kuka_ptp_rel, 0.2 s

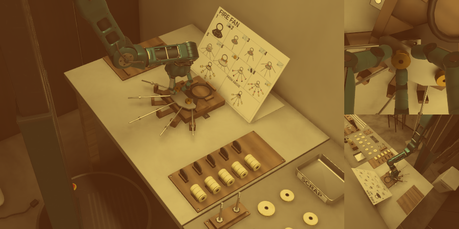R joints -9 13 67 39 -88 77, 423 124 66, 1 0 -100, 30 -95 0, 31, tips 0 -24 152, 20 12 152, -20 12 152. Torso joints 844. Base. Camera 13 -1200 1324, 20 67 -71, 96 -27 1

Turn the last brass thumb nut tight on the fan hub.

PTP_REL {A1 -2.04, A2 6.10, A3 -9.55, A4 -7.24, A5 -10.22, A6 -20.22}
GRIP(31.6)
